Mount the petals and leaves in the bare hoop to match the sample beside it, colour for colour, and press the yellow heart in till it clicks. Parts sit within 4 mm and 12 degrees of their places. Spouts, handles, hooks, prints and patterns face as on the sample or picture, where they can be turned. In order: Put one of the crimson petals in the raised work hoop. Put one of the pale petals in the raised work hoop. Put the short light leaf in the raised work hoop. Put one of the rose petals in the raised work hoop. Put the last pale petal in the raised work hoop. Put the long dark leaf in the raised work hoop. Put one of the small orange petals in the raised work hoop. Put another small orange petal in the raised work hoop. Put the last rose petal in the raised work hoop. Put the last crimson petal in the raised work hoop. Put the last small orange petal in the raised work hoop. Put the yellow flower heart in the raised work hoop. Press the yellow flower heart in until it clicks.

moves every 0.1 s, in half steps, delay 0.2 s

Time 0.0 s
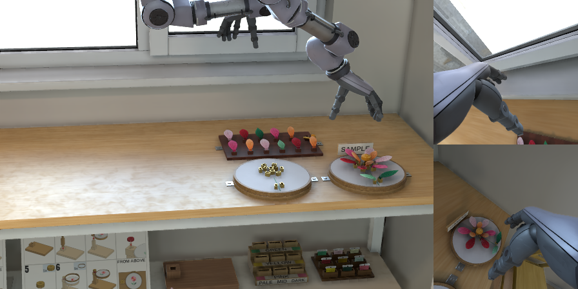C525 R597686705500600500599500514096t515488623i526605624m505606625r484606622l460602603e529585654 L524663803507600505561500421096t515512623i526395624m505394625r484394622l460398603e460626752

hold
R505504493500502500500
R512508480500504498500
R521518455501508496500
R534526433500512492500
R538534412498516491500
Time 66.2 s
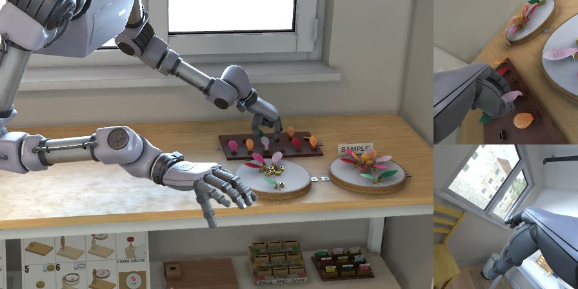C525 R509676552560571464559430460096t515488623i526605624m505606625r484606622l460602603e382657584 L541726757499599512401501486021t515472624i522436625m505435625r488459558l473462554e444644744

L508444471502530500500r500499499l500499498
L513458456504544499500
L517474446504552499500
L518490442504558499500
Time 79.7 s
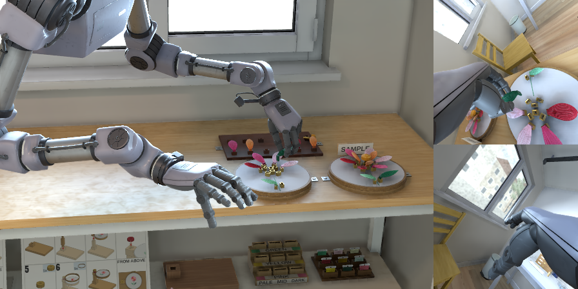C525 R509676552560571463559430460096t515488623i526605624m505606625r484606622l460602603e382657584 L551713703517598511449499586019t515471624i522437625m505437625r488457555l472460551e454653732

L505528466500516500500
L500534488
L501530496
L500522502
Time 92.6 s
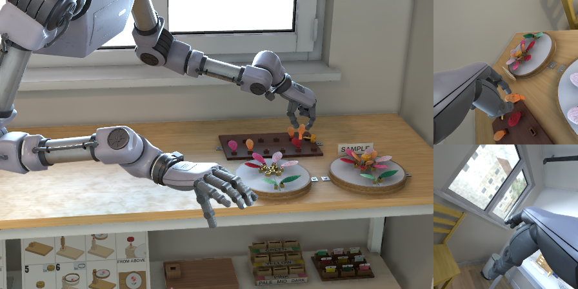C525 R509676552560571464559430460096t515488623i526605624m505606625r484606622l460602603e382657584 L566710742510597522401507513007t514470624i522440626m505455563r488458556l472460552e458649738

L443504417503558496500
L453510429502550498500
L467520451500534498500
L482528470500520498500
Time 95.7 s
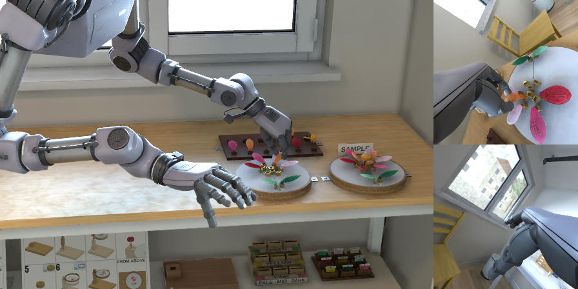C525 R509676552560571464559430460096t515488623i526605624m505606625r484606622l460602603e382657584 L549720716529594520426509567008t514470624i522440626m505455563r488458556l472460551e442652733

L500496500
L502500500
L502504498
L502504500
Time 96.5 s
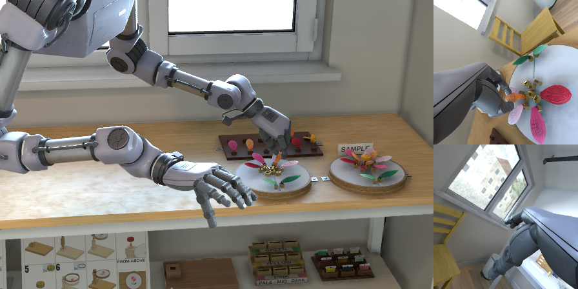C525 R509676552560571464559430460096t515488623i526605624m505606625r484606622l460602603e382657584 L549720716533592522426510567007t515470624i522440626m505455563r488458556l472460551e440653732

hold
hold
hold
hold
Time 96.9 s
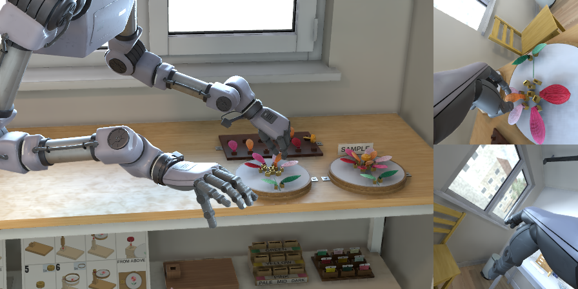C525 R509676552560571464559430460096t515488623i526605624m505606625r484606622l460602603e382657584 L549720716535591523427511567007t514470624i522440626m505455563r488458556l472460551e439654730

L498498502501498494500
L496494499502496488500
L496496499502496488500
hold
L502500500
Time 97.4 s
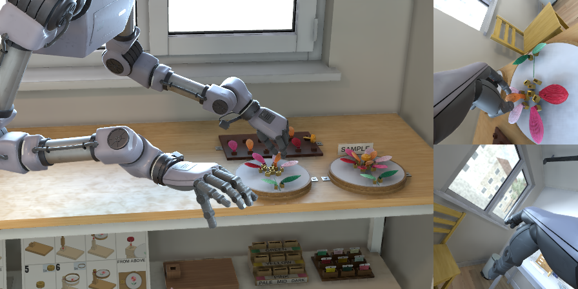C525 R509676552560571464559430460096t515488623i526605624m505606625r484606622l460602603e382657584 L549720716539589525426514566007t515470624i522440626m505455563r488458556l472460551e438654730

L502502498
hold
L500504500
L500506500502500498500
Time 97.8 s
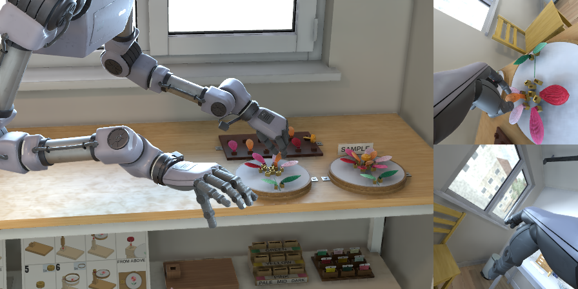C525 R509676552560571464559430460096t515488623i526605624m505606625r484606622l460602603e382657584 L549720716540588525426515566007t514470624i522440626m505455563r488458556l472460551e437654729

L498506498505500497500
L498504498
L498502500500500498500
hold
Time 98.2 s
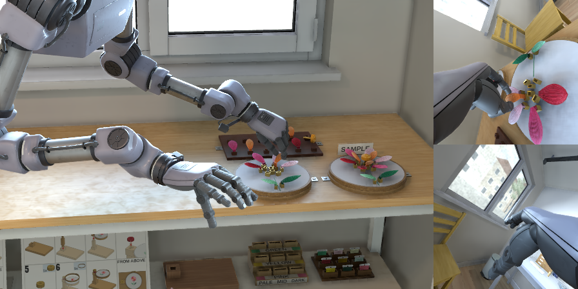C525 R509676552560571464559430460096t515488623i526605624m505606625r484606622l460602603e382657584 L549721716541587527426514566007t514470624i522440626m505455563r488458556l472460551e437655727

hold
hold
L500504498t505484495i499515494
L500504498502500498500t505483494i499516493
L498506498t505481494i499518493
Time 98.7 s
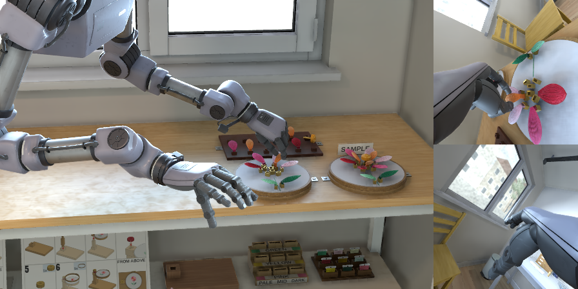C525 R509676552560571464559430460096t515488623i526605624m505606625r484606622l460602603e382657584 L549721716542587527426515566007t514470624i522440626m505455563r488458556l472460551e436655727

L496508497500500498500i499517494
L498510500
L498512500
L496512497
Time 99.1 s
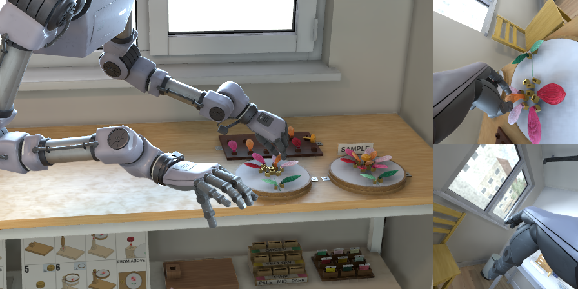C525 R509676552560571464559430460096t515488623i526605624m505606625r484606622l460602603e382657584 L549721716543586528427515566007t513470624i522441626m505455563r488458556l472460551e436655726

hold
L495510497
hold
hold
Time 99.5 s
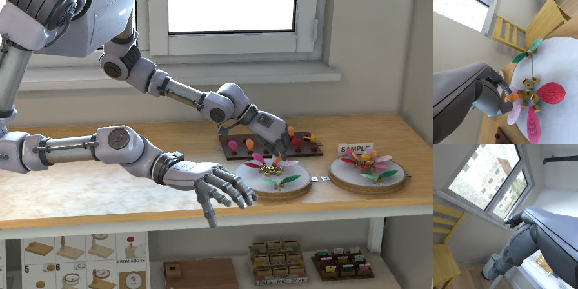C525 R509676552560571464559430459096t515488623i526605624m505606625r484606622l460602603e382657584 L549722716543586528427515566007t512469624i522440626m505455563r488458556l472460551e436656726

Lt508482495i498518493
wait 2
Lt504490498i499509497
L495508497t499500500i500499500
L495506497t500500499
Lt501500500
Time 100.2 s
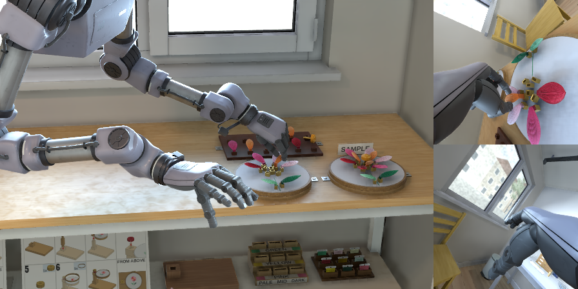C525 R509676552560571464559430459096t515488623i526605624m505606625r484606622l460602603e382657584 L549722716543586528427515566008t512470624i522440626m505455563r488458556l472460551e436656726

L498498500t501500500i500500499
L500492500t501501500i500499500
L500488500t501501500i500498500
L500484500t504497500i500503499m500501511r500502510l501503509
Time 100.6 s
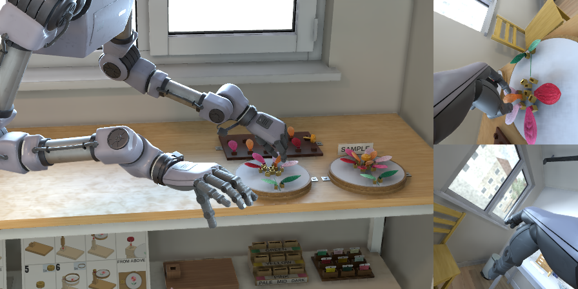C525 R509676552560571464559430460096t515488623i526605624m505606625r484606622l460602603e382657584 L549722716542586528426515566010t511472624i522438626m505455563r488458556l472460551e436656726

L494492501t503492499i499508498m500501510r500502509l501503508
L484500501t503487497i499513496m500500504r500501504l500501503
L476508499t501500501i500500501m500500503r500500503l500500502
L474510499t500500502i500497502
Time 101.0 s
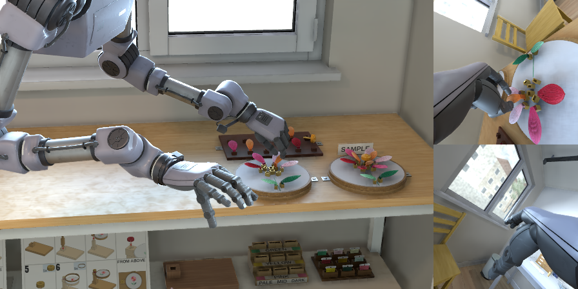C525 R509676552560571464559430460096t515488623i526605624m505606625r484606622l460602603e382657584 L548720716543586528427515566002t515467624i521443624m505457572r489460564l473463558e435655727

L482512500t500500501i500500501m500500502r500500502
L492512500t499500500i500499500
L498510500t499500500
L500508500t500501500
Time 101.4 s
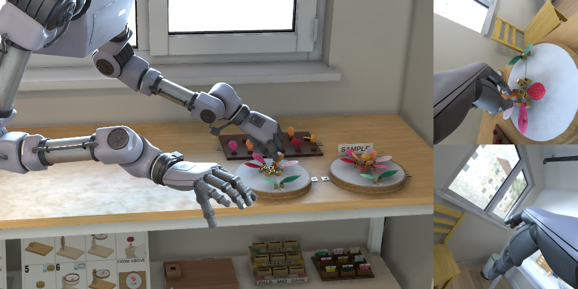C525 R509676552560571464559430460096t515488623i526605624m505606625r484606622l460602603e382657584 L543722716543586528427515566000t515465624i521444625m505457574r489460566l473462559e432654727

L500508500
L500510502
L498510500
L498512502
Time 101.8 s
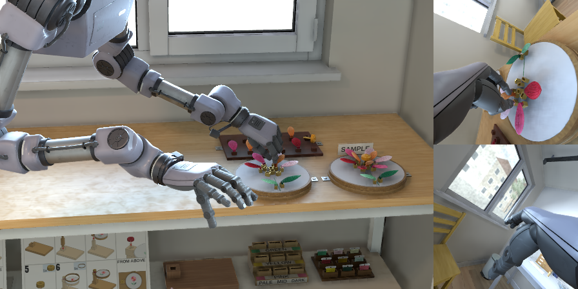C525 R509676552560571464559430460096t515488623i526605624m505606625r484606622l460602603e382657584 L543724716543586528427515566001t515466624i521442625m505457574r489460566l473462559e432655726

Li500499501
L497510504
Li500497501
Li500496501
hold
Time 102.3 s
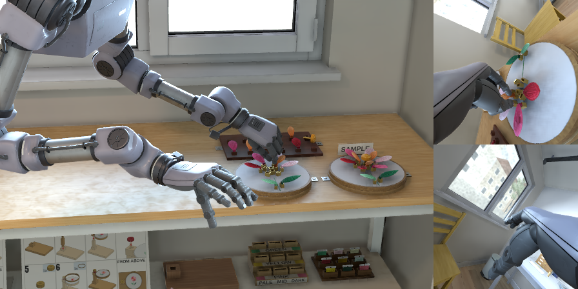C525 R509676552560571464559430460096t515488623i526605624m505606625r484606622l460602603e382657584 L543724715543586527427516566000t515465624i521444625m505457574r489460566l473462559e432655725

Li500496502
hold
Li500495502
L499512504
L499514504
L497516504i501494502
L497518504
L497522505i501493502
Li501492502
L495524507
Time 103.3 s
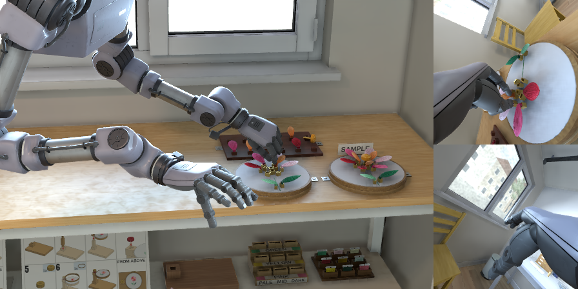C525 R509676552560571464559430460096t515488623i526605624m505606625r484606622l460602603e382657584 L543724715544586527427517566000t515465624i521444625m505457574r489460566l473462559e431655725

Li501490503
Li501490503
Li501489503
Li501488503
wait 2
L495526505i501488504
L495530505i501487504
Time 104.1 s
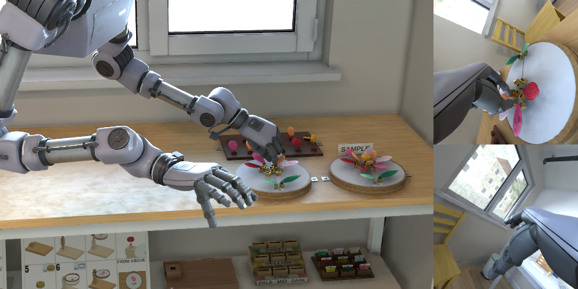C525 R509676552560571464559430459096t515488623i526605624m505606625r484606622l460602603e382657584 L544725715545585527427517567000t515465624i521444624m505457574r489460566l473462559e431655725

L493534505
L493538507i501485504
L498532508i501487503
L500524510i501488503
Lt500502501
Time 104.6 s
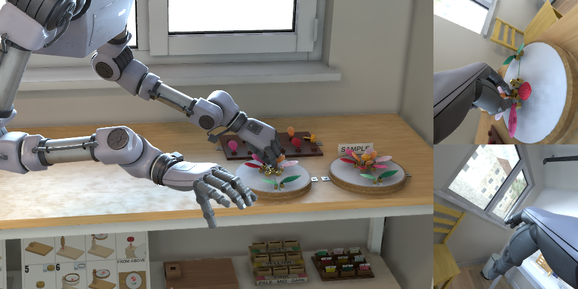C525 R509676552560571464559430460096t515488623i526605624m505606625r484606622l460602603e382657584 L543727715544586526427517566000t515464624i521442626m505457574r489460566l473462559e431656724

hold
hold
hold
L499512504
L500498498t500503501
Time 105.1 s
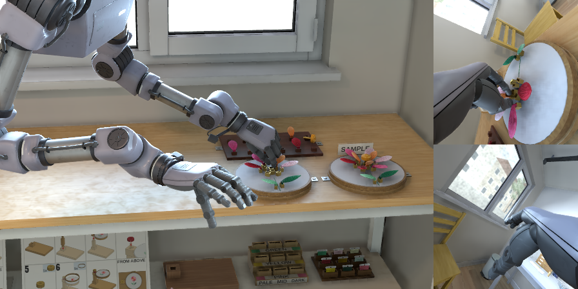C525 R509676552560571464559430460096t515488623i526605624m505606625r484606622l460602603e382657584 L543727715544586526427517567000t515464624i521442626m505457574r489460566l473462559e431656724

L501492494
L501490494i500496500
L501490496t500504500i499505498
L505492495502502502500t500503499i499506497
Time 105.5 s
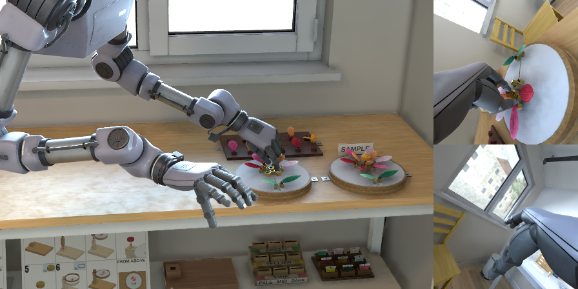C525 R509676552560571464559430460096t515488623i526605624m505606625r484606622l460602603e382657584 L543726714543586527427515566008t515466625i522430629m505457574r489460566l473462559e431656724

L509492494501504504500i499505498
L511492494499504506500i500502499
L507494497499504506500
L505494497
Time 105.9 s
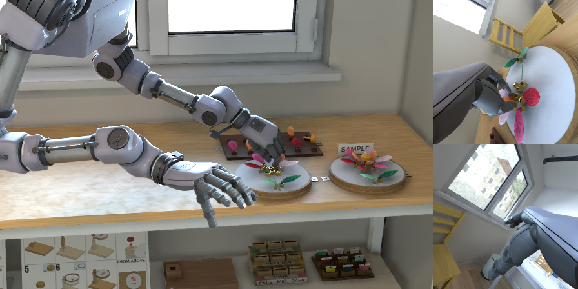C525 R509676552560571464559430460096t515488623i526605624m505606625r484606622l460602603e382657584 L544724713541587527427513567007t515469624i522437626m505457574r489460566l473462559e432656724

hold
hold
hold
hold
hold
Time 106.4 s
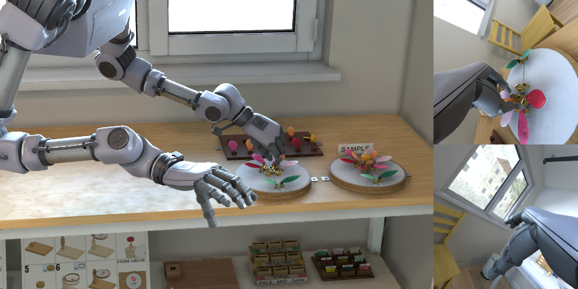C525 R509676552560571464559430460096t515488623i526605624m505606625r484606622l460602603e382657584 L544723713540588526428512568007t515470624i522438626m505457574r489460566l473462559e433655725

L504502503497500505500
L507504504494500511500
L511504506491500516500
L511506508490500520500t500499500i500501500
L511504508487500522500t501498499i500503499
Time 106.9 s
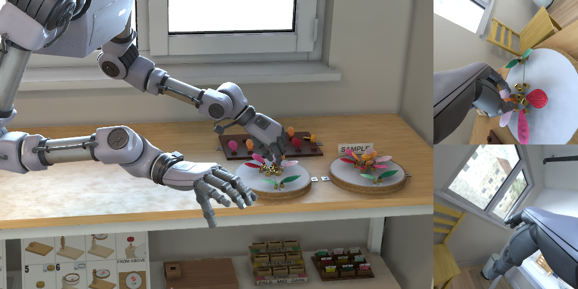C525 R509676552560571464559430460096t515488623i526605624m505606625r484606622l460602603e382657584 L545724713536590524428511568007t515470624i522438626m505457574r489460566l473462559e435655726

L511504508488500520500t501490497i499510496m500500498r500500498l500500499
L507502505491500515500t500499500i500501500m500500501r500501500l500500501
L504504503496500509500t500497500i500503500m500500499r500500499l500500499
Li500501500m500500498r500500499l500500498
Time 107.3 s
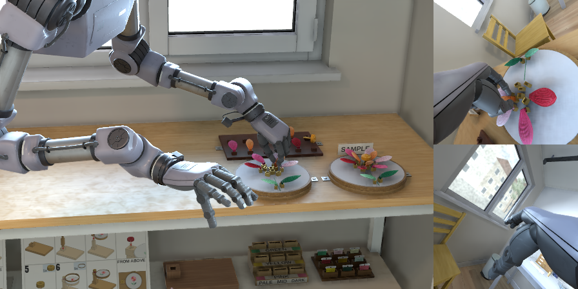C525 R509676552560571464559430460096t515488623i526605624m505606625r484606622l460602603e382657584 L547725714522596516426506567000t515465623i521444623m505457573r489460565l473462559e442654731

L502504500500500502500t501496499i500504499r500499498
Lt501494499i500504499m500500497r500500497l500500498
L502502500t500493498i499505498m500500497r500500497l500499498
Lt500492498i500506498
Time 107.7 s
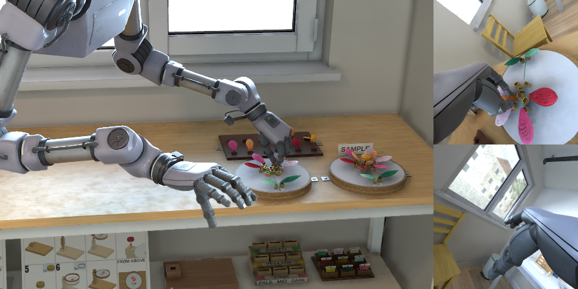C525 R509676552560571464559430460096t515488623i526605624m505606625r484606622l460602603e382657584 L547725714519597515426504567000t516465623i521444624m505457571r489459563l473462557e444653732

Lt500491498i499507498m500500498r500499498l500499498
Lt500491497
hold
Lt500494498i500503499
Lt500496499i500502499m500500501r500500501l500500501
Lt500497499i500501499
